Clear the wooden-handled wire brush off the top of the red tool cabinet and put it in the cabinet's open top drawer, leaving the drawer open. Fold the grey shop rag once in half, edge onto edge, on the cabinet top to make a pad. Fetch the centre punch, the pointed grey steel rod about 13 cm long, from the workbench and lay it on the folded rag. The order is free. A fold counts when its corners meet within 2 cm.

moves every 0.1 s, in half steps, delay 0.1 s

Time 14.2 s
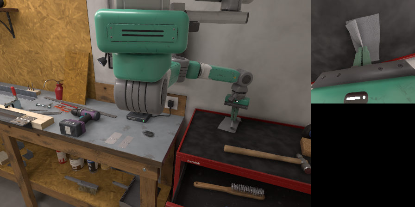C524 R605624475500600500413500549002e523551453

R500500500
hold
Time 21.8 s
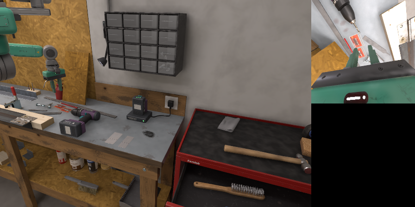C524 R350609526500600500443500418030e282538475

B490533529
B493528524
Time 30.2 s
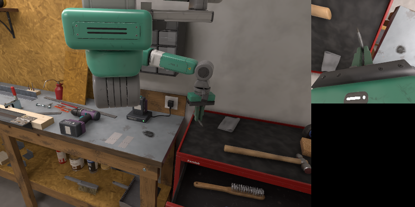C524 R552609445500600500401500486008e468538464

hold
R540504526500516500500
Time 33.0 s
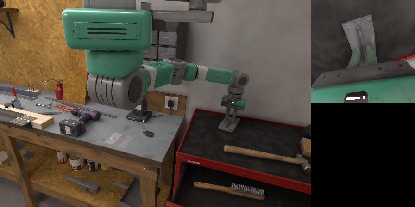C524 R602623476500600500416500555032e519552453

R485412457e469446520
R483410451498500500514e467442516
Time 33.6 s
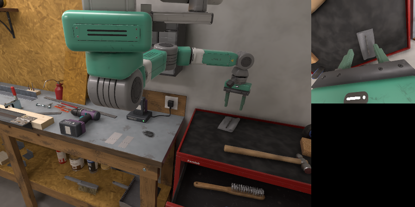C524 R598600464501600500416500555060e511539457

hold
hold
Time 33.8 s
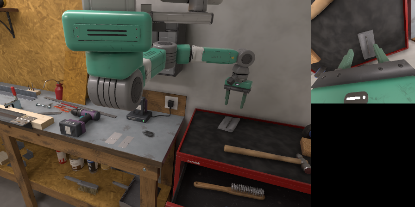C524 R597598463501600500416500555060e511538457

hold
hold
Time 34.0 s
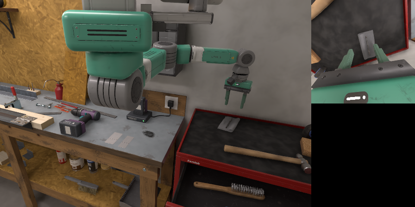C524 R597598463500600500416500555060e511538457

hold
hold
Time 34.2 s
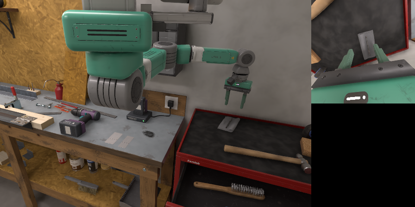C524 R597598463500600500416500555060e511538457

hold
hold
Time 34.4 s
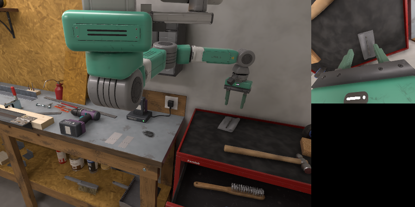C524 R597598463500600500416500555060e511538457

done
